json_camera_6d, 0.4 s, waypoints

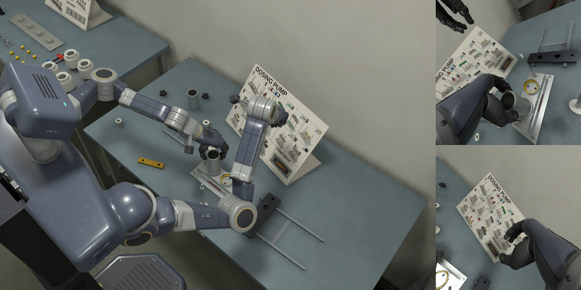R 168 -57 1237, 0 60 80, 53 -68 51, 32, tips 15 23 124, 24 70 125, 6 70 125, -10 40 66, -22 39 59. L -17 42 1357, 1 61 79, -99 11 -8, 45, tips 15 -16 124, 24 -76 125, 6 -77 126, -10 -43 56, -22 -42 51. Base. Camera 2123, 0 -61 -79
{"right": {"position": [0.168, -0.057, 1.237], "rotation": [-0.849, -0.420, 0.319, 0.528, -0.676, 0.514], "gripper": 0.032, "thumb": [0.015, 0.023, 0.124], "index": [0.024, 0.070, 0.125], "middle": [0.006, 0.070, 0.125], "ring": [-0.010, 0.040, 0.066], "little": [-0.022, 0.039, 0.059]}, "left": {"position": [-0.017, 0.042, 1.357], "rotation": [0.141, 0.783, -0.606, -0.990, 0.114, -0.082], "gripper": 0.045, "thumb": [0.015, -0.016, 0.124], "index": [0.024, -0.076, 0.125], "middle": [0.006, -0.077, 0.126], "ring": [-0.010, -0.043, 0.056], "little": [-0.022, -0.042, 0.051]}, "base": [0.000, 0.000, 0.000]}

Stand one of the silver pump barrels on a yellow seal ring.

{"right": {"position": [0.188, -0.075, 1.252], "rotation": [-0.849, -0.420, 0.321, 0.529, -0.679, 0.510], "gripper": 0.032, "thumb": [0.015, 0.023, 0.125], "index": [0.024, 0.070, 0.125], "middle": [0.007, 0.071, 0.125], "ring": [-0.010, 0.040, 0.066], "little": [-0.021, 0.039, 0.059]}, "left": {"position": [-0.018, 0.041, 1.357], "rotation": [0.141, 0.783, -0.606, -0.990, 0.114, -0.083], "gripper": 0.069, "thumb": [0.015, -0.003, 0.124], "index": [0.024, -0.090, 0.125], "middle": [0.006, -0.090, 0.126], "ring": [-0.010, -0.042, 0.059], "little": [-0.022, -0.040, 0.054]}, "base": [0.000, 0.000, 0.000]}
